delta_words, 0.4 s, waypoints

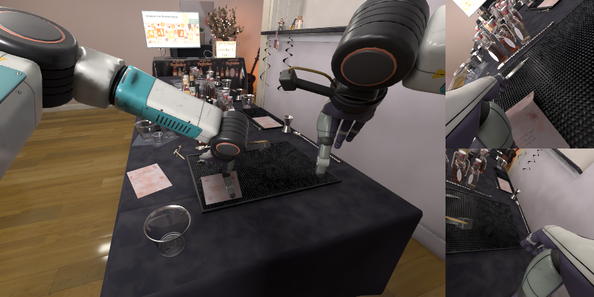R 195 197 339, 0 100 0, 44 0 90, 93, tips 15 -10 122, 21 103 119, 4 105 123, -13 105 119, -28 101 98. L 1 364 474, 1 100 -2, 29 -2 -96, 93, tips 15 37 105, 21 -131 99, 4 -132 103, -12 -132 99, -32 -124 76. Camera 401, 0 48 88, 100 0 0

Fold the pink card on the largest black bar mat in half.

R right 0 L up 1 near 1t501490510i500510510m500508508r500505505l501503504
